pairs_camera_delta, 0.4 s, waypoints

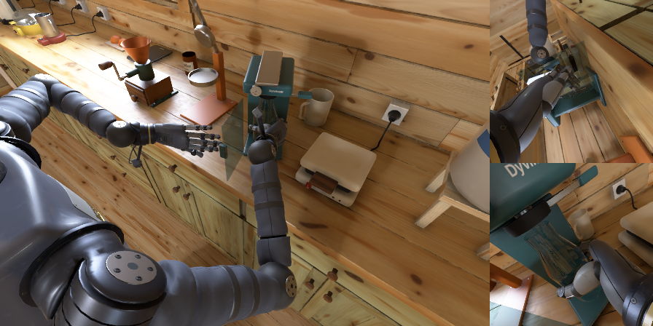R 67 -135 815, -36 -34 87, 92 -30 26, 78, tips 16 -2 124, 21 91 126, 4 92 126, -12 94 122, -28 87 110. L -153 -100 770, 54 -39 74, -83 -42 38, 30, tips 56 -104 74, 27 -143 97, 5 -154 102, -17 -145 97, -40 -120 88. Camera 630, 0 -66 -75

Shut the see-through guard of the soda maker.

R: position x=+0 y=-1 z=-1 rotation rx=+0.1 ry=+0.0 rz=+0.0 grip=+18 thumb thumb_x=+0 thumb_y=-8 thumb_z=+0 index index_x=+0 index_y=+12 index_z=+0 middle middle_x=+0 middle_y=+11 middle_z=+0 ring ring_x=+0 ring_y=+9 ring_z=+0 little little_x=+0 little_y=+15 little_z=-6 | L: grip=+1 thumb thumb_x=+0 thumb_y=+0 thumb_z=+0 index index_x=+0 index_y=+0 index_z=+0 middle middle_x=+0 middle_y=+0 middle_z=+0 ring ring_x=+0 ring_y=+0 ring_z=+0 little little_x=+0 little_y=-2 little_z=-3
